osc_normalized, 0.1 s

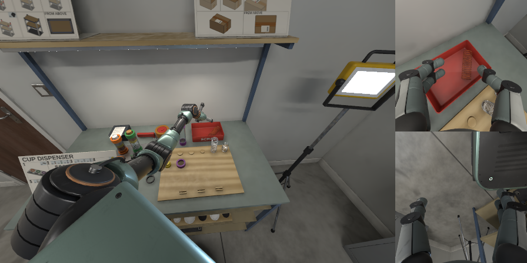R 74 -278 542, 14 -4 -99, 5 100 -4, 126, tips 0 -75 146, 12 74 147, -12 74 147. L 755 418 1023, 70 -6 -71, 2 -100 10, 62, tips 0 40 146, 12 -39 147, -12 -39 147. Base. Head 35 43. Camera 120 48 1599, 59 42 -69, 57 -82 0

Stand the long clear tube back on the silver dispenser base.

[0.000, 0.000, 0.000, 0.000, 0.000, 0.000, -1.00, 0.000, 0.000, 0.000, 0.000, 0.000, 0.000, 0.000, 0.000, 0.000, -0.095, 0.087, 0.074, -0.090, 0.150, 0.136, 0.01, 0.000, 0.000, 0.000, 0.000, 0.000, 0.000, 0.000, 0.000, 0.000, 0.000, 0.000, 0.000, 0.000, 0.000]
